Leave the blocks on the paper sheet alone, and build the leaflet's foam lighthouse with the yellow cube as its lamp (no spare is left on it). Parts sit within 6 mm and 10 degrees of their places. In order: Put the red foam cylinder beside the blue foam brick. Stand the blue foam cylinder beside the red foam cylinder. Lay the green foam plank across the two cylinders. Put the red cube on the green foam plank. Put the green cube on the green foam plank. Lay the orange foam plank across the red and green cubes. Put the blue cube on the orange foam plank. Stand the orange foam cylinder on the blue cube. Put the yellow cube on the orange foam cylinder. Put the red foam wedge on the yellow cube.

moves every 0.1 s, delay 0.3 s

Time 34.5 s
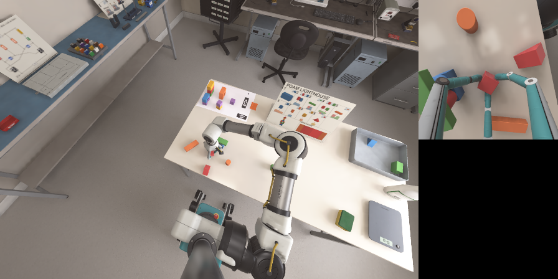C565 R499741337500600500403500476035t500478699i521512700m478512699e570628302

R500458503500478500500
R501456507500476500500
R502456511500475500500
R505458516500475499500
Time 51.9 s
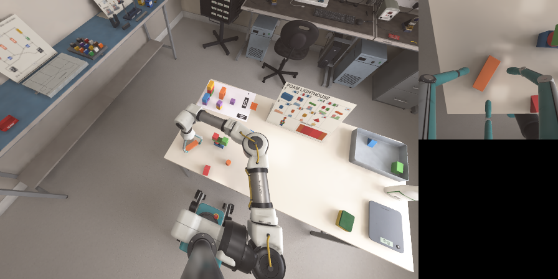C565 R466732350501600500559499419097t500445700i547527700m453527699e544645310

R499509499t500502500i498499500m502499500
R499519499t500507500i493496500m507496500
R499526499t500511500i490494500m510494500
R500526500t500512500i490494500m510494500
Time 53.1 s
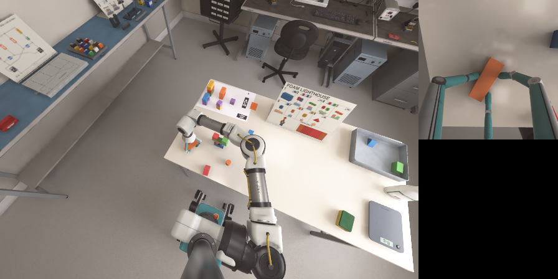C565 R466743350500600500560500420050t500469700i527516700m472516699e543651310

R500494499500501500500t500506499i496497499m503497499
R500486499500502500500t500506499m504498499
R501474499500506500500t500505499i495496499m505497499
R502463499500511500500
R505455500500517500500m502497499
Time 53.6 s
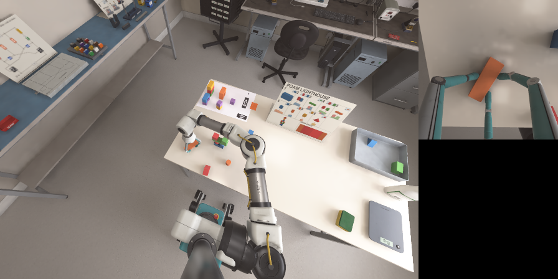C565 R466743350500600500560500420046t500470700i524515700m475515699e543651310

R510451500500521500500t500505499m500497500
R517449500500524500500
R523450500500525500500
R530453501499525500500i498494499m501498500
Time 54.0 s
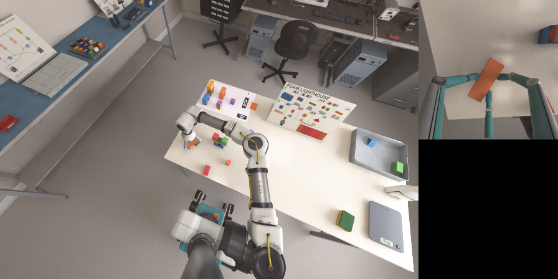C565 R467734350500600500551500414042t500470699i522515700m478514699e545646310

R536458501499525500500
R542463502499525500500e535476489
R546469501500525500500
R549473501500525500500
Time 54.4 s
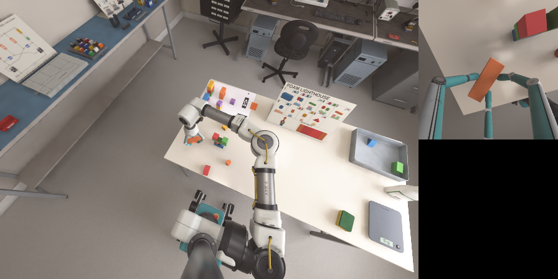C565 R475716351500600500523500403042t500470699i523515699m478513699e554635307

R550477501500525500500
R552482502500525500500
R553486502500525499500
R550495502499524499500
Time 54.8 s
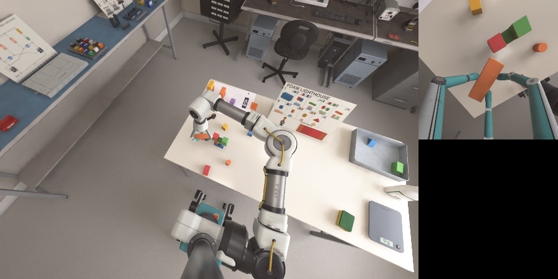C565 R487707351500600500499500400042t500470699i523514700m478513699e563629304

R544505502499522499500
R533514501499519500500
R520520501500514499500
R509518500500509499500
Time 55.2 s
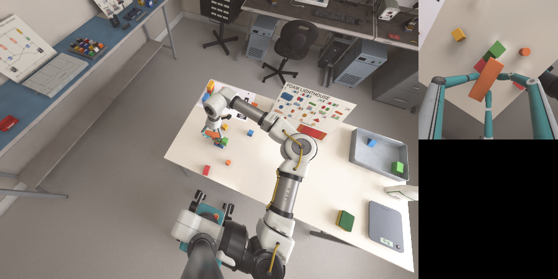C565 R506703352500600500469500405042t500470699i523514700m478513699e578626298

R502511499500505499500
Rm499498500
hold
R499500500
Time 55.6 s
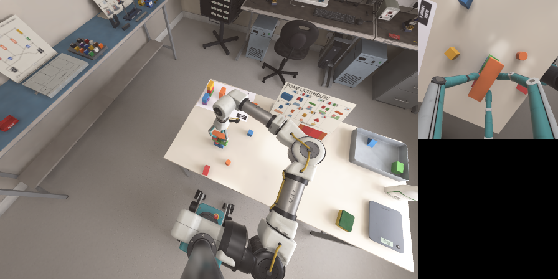C565 R512708353500600500455500411043t500470699i523514700m478514699e581628297

hold
hold
R498501500
R498504500500499500500
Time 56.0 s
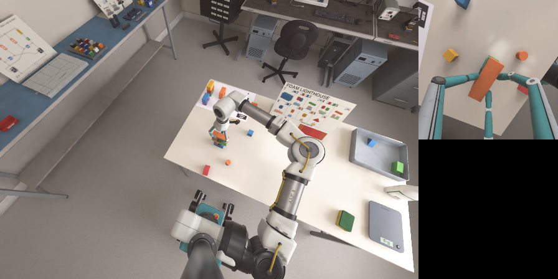C565 R513709353500600500453500412043t500470699i523514700m477514699e581628297

R498506500500498500500
R499507500
R499507500
R499506499
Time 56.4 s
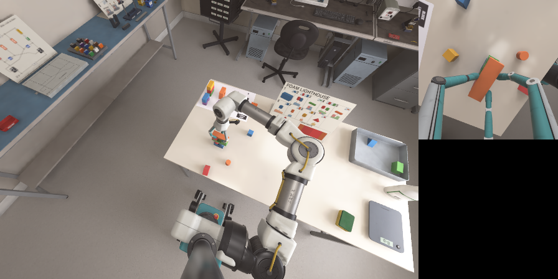C565 R513710353500600500454500411043t500470699i523514700m477514699e581629297

R499505499
Rm499497500
hold
hold
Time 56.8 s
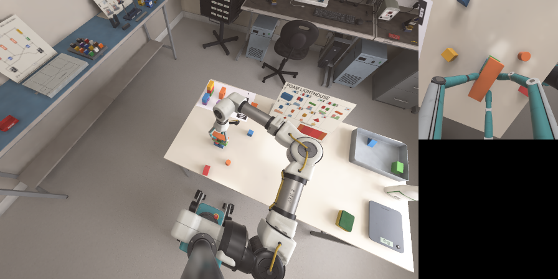C565 R513713353500600500455500411043t500470699i523514700m477514699e581630298

R499500500t500503500i499497500m499498500
R499499500t500501500i500499500m501500500
Rt500499500i501501500m499501500
Rt500499500i502501500m498501500
Rt500498500i502501500m497501500
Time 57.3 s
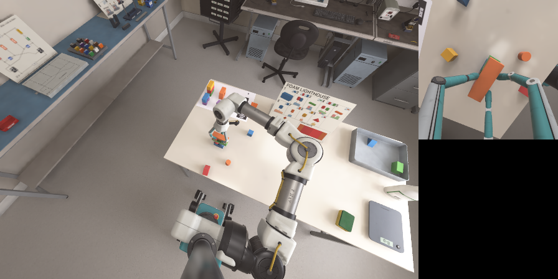C565 R513713353500600500455500411043t500469700i523514700m477514699e581630298

Rt500497500i503501500m497501500
Rt500492500i509504500m492504500
Rt500492500i510505500m490505500
R498498499t500501500i502501500m497501500
R498491499t500499500i503501500m496502500
R499481499t500494500i507503500m493504500
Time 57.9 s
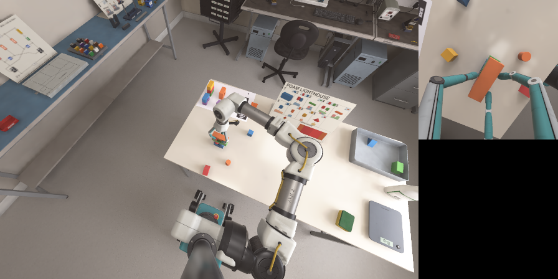C565 R513713353500600500455500411053t500465700i527517700m473516699e581630298

R505469502t500487500i512506500m488506500
R514461505m491505500
R529467512i505503500
R543481517
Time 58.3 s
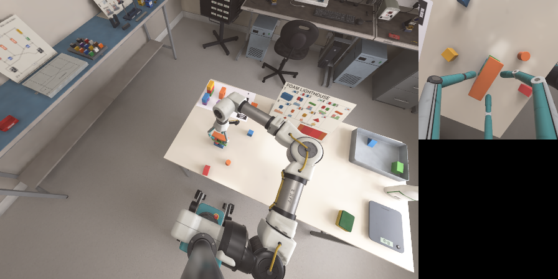C565 R513711353500600500455500411067t500460700i534520700m465520699e581629297

R554499522
R558513523500501500500
R558522523
R556527522
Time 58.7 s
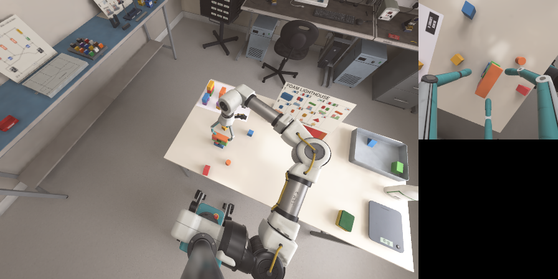C565 R520701356500600500455500411087t500450700i543525700m457525699e585626295

R555530522
R555532522e514520495
R554533522
R553534521
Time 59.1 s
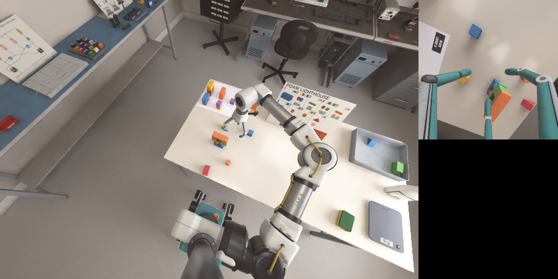C565 R539707364500600500454499411087t500450700i543525700m457525699e592631292

R549535519501501499500
R543535517
R533531513
R522527508
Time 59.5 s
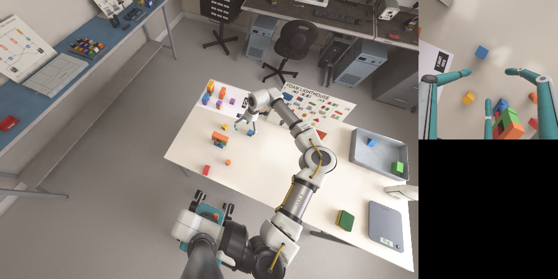C565 R556718371500600499454499411087t500450700i543525700m457525699e595637291

R511518504
hold
hold
hold
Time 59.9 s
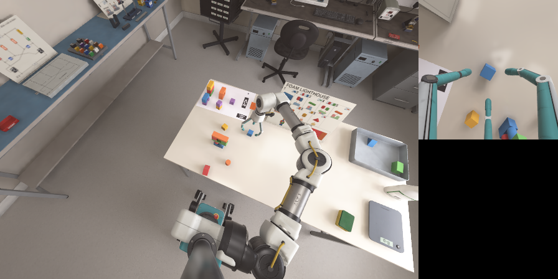C565 R568728376500600500453500411087t500450700i543525700m457525699e596644291

hold
R500509499t500504500i496498500m504498500
R500518499t500510500i491495500m509495500
R500524499t500512500i490494500m510494500
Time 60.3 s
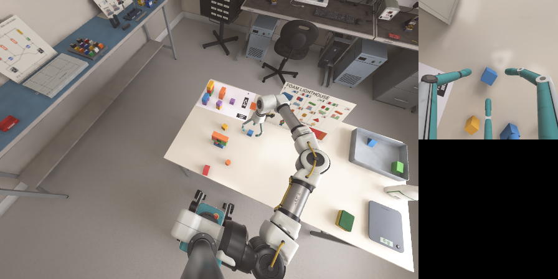C565 R570731376500600500454500411087t500450700i543525700m457525699e596646292

R499524500t500512500i490494500m510494500
R498518500t500512500i489494500m510494500
R498513499t500513500i489494500m510494500
Rt500513500i489494500m510494500
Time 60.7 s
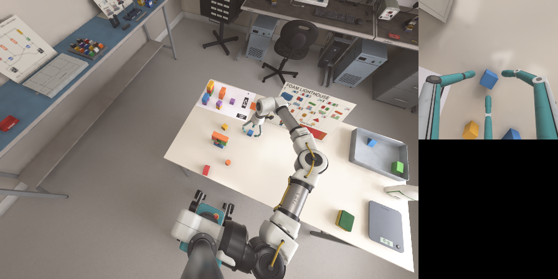C565 R570737376500600500453500411066t500461700i535520700m466520699e596648292

R499502499t500506500i491495500m510494500
Rt500505500i495497500m504498500
Rt500503498i495497498m504498498
Rt500507498i490495497m509496497
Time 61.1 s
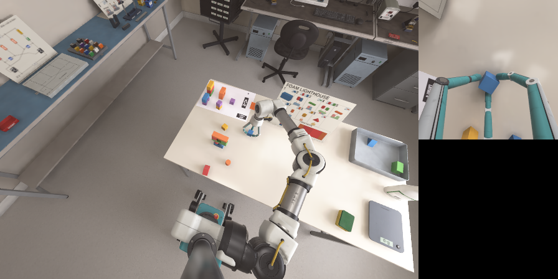C565 R570741376500600500453500411037t500477700i522513700m477513700e596651292

hold
R499494499i491496497
R498485499
R494472498
R486460495
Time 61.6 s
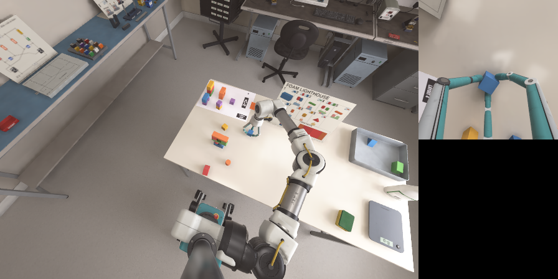C565 R570741376500600500453500412034t500479699i521512700m477512699e596651292

R475453490
R464450486
R456451483
R451454481499499500500
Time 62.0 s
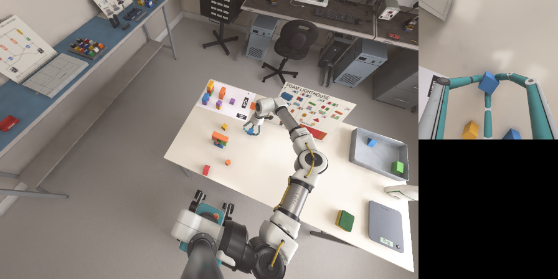C565 R569735376500600500453500412034t500479699i521512699m477512699e596648292

R447457480
R445460479e486475503
R443462478500499500500
R443463478
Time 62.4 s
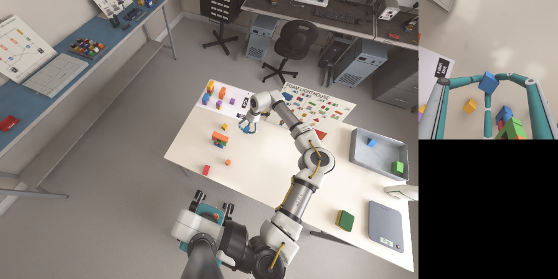C565 R557719372500600501454501411034t500479699i521512699m477512699e595639291

R441466477
R441468477499499501500
R442476478
R445486479
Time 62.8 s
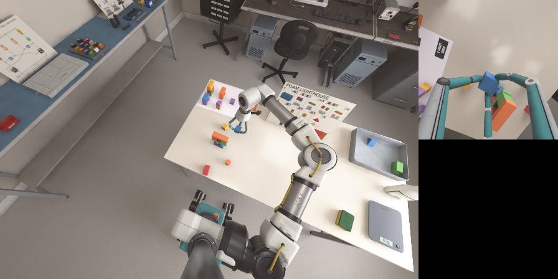C565 R537706364501600501455501411034t500479699i521512699m477512699e589629293

R454498483500499500500i491497498m510497498
R469510488
R483514493
hold
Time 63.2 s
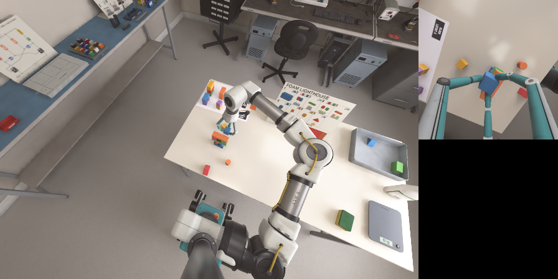C565 R521699359500600500455500411034t500479699i521512699m477512699e584625295

hold
R499501499
hold
hold
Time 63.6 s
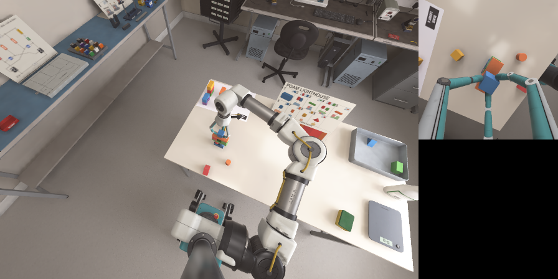C565 R514702355500600500456500410034t500480699i521512700m478513699e581626297

R499501500
R499503500
R499505500
R499506500t500504499i490496497m510496497
R499507500
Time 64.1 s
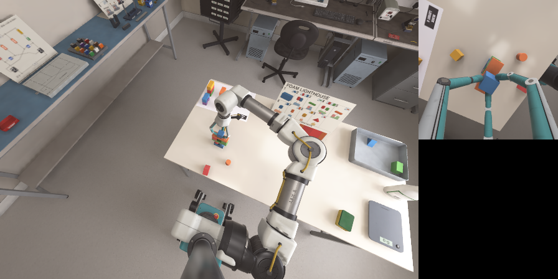C565 R514703355500600500456500410034t500480699i521512700m478513699e581626297

R499507500
R499506499
hold
hold
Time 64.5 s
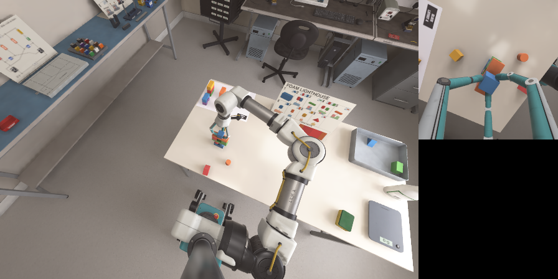C565 R514705356500600500456500410034t500480699i521512700m478513699e581627297

hold
Rt500502499i495498499m505498499
R498499500t500501500i499500500m501500500
Rt500499500i501500500m499500500
Rt500498500i501501500m499501500
Rt500497500i502501500m498501500
Rt500497500i502502500m498502500
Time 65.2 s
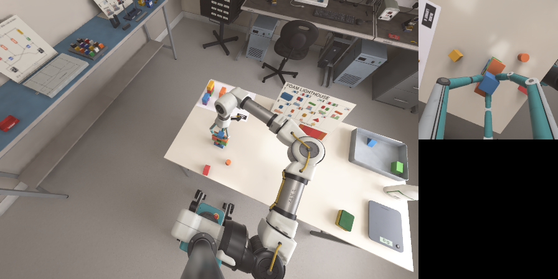C565 R514707356500600500456500410035t500479699i522513699m477513699e581628298

R499499499t500490500i506504500m494504500
Rt500490500m494504500
Rt500497500i500499500m501499500
R499493499t500497500i502501500m499501500
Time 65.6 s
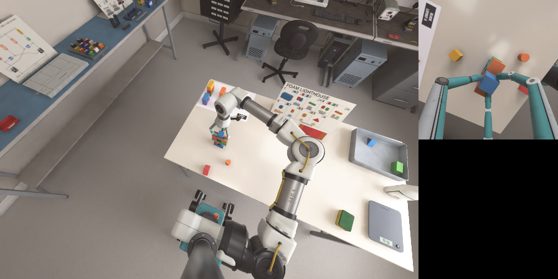C565 R514707356500600500456500410040t500476699i524514700m475514699e581628298

R499484499t500492500i506504500m494503500
R499470497500502500500t500485500i512507500m487507500
R501459494500504500500t500488500i511506500
R506464482500506500500
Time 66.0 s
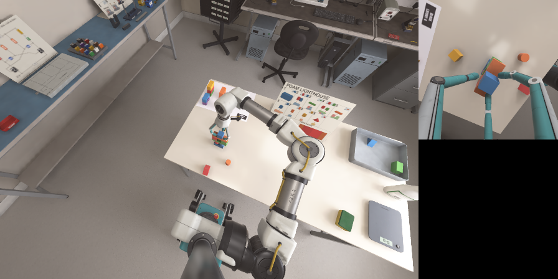C565 R514706356500600500456500410050t500469699i527516700m472516699e581628297

R511481467500508500500e523484481
R516505455499509500500
R518525451499510500500
R517538452499510500500
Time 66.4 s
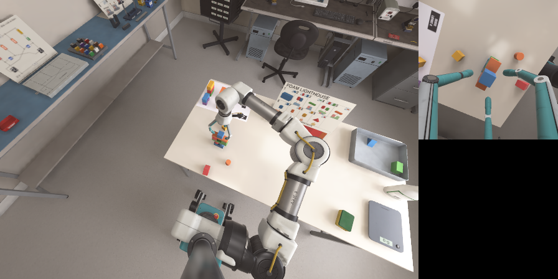C565 R515696354500600501453500412079t500454699i540523700m460523699e582623295

R516545454499510500500
R515549457500510500500
R514551460500510500500
R512551465500509500500
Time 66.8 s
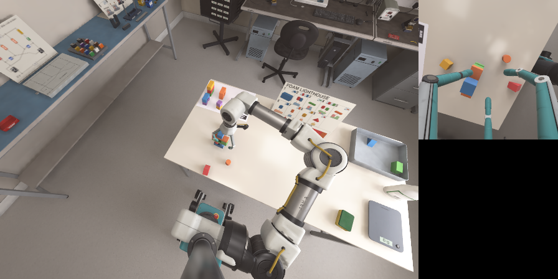C565 R521703338500600500443500418080t500454699i540523700m460523699e595623287

R509550471499508500500
R506544479499507500500
R503536486499506500500e504516501
R501524493
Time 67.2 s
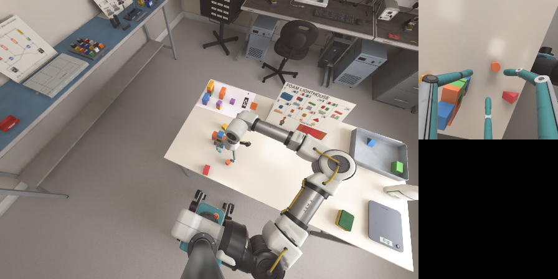C565 R525717327500600501435500424080t500454699i540523700m460523699e601628284

R500513496
R499505498500501500500
hold
hold
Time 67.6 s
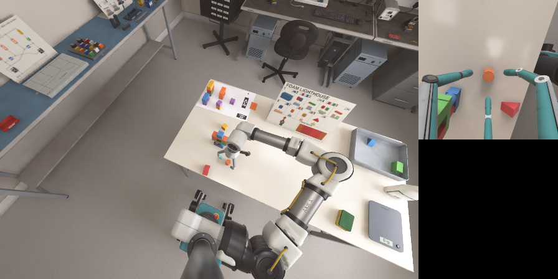C565 R527730322500600500430500429080t500454699i540523700m460523699e603633284

hold
R499509500t500503500i497498500m503499500
R499518500t500509500i492496500m508496500
R499525500t500512500i489494500m510494500
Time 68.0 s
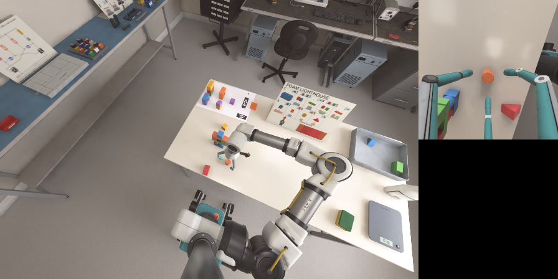C565 R527731321500600500429500429080t500454699i540523700m460523699e603634284

R499524500t500512500i489494500m510494500
R498519499t500511500i489494500m510494500
R499513500t500511500i489494500m510494500
Rt500511500i489494500m510494500
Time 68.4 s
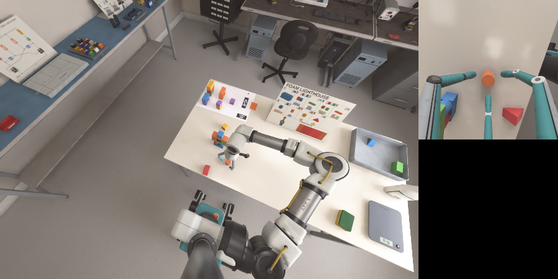C565 R527737321500600500429499429060t500464699i532518700m468518699e603636285

R499503499t500501500i497498499m503499499
Rt500504499i494496498m506497498
Rt500502500i496497499m503498499
Rt500505499i494497499m505497499
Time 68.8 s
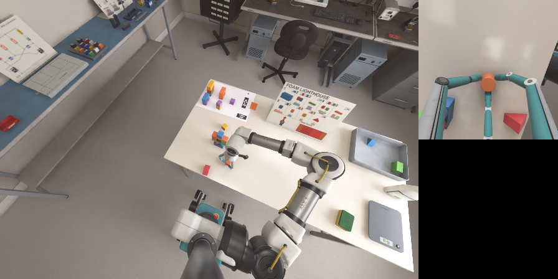C565 R527741321500600500429500429032t500478699i519511700m480511699e603639286

Ri495497499
R499494500m505497499
R499484500
R498469502
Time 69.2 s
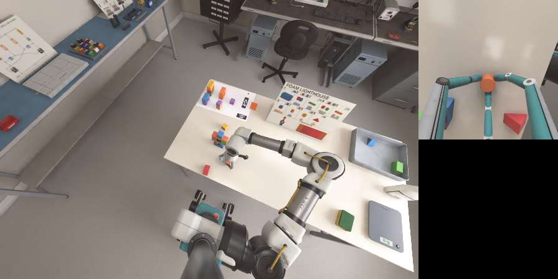C565 R527741321500600500429500429030t500478699i517510699m481511699e603639286

R496454505
R494443510e496471495
R491435517
R488433524
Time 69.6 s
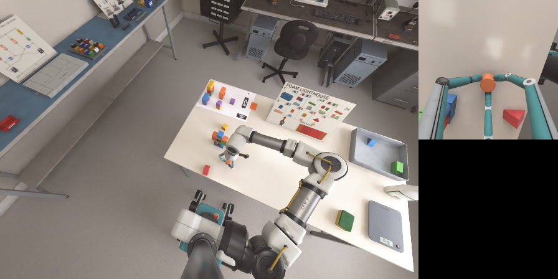C565 R527736322500600500429500429030t500478699i517510699m481511699e603637285

R486433530
R484435535
R483437538
R481439542
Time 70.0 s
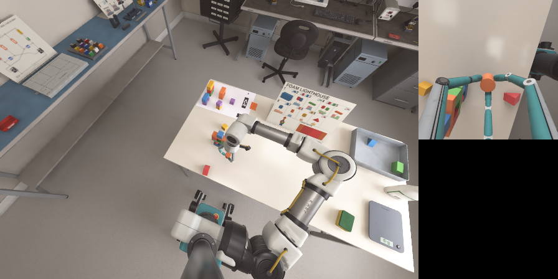C565 R524716327500600500429500429030t500478699i517510699m481511699e601627284

R480443545
R480457546
R481479543
R484501534
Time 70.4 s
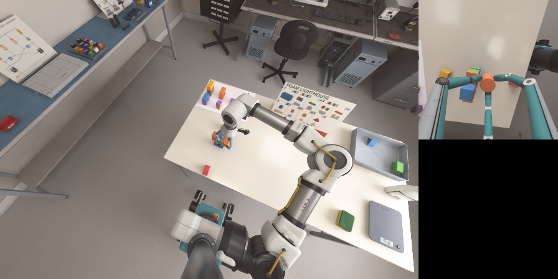C565 R519696340500600500429499429030t500478699i517510699m481511699e592620287

R490516521
R495519510
hold
R499506500
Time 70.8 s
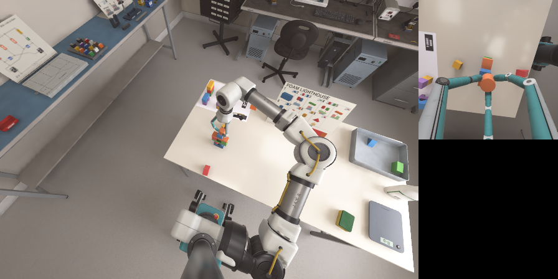C565 R514689353500600499429499429030t500478699i517510699m481511699e581618293

hold
hold
hold
Rm506498499
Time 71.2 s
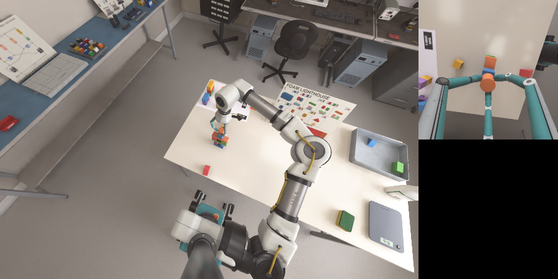C565 R514694354500600500429500429030t500478699i517510699m481511699e580620295

R498501499
R498504499
R498506500
R499507500
R499507500
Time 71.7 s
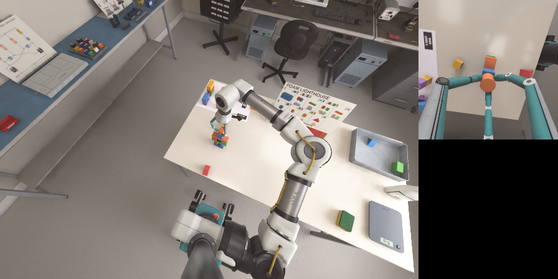C565 R514694354500600500429500429030t500478699i518510699m482512699e580621295

R499507499
hold
Ri494498498m505497498
hold
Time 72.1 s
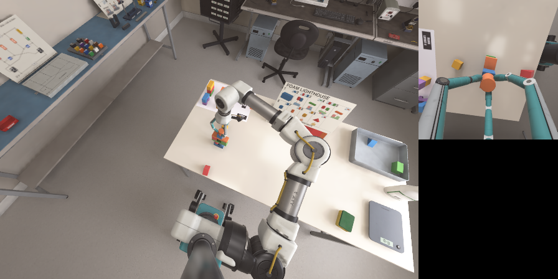C565 R514696354500600500429500429030t500478699i518510699m482512699e580622295

hold
Rt500501500i497499500m502498500
R498499500t500499500i500500501m500500501
Ri501500500m499501500
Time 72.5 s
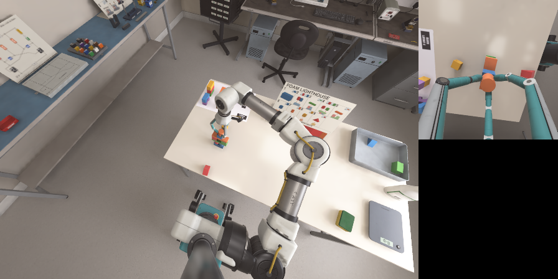C565 R514697354500600500429500429030t500478699i518510699m482511699e581622295

Rt500498500i502501500m499501500
R499499499t500498500m498501500
Rt500497500i503501500m498502500
Rt500492500i508505500m493504500
Rm493503500
hold
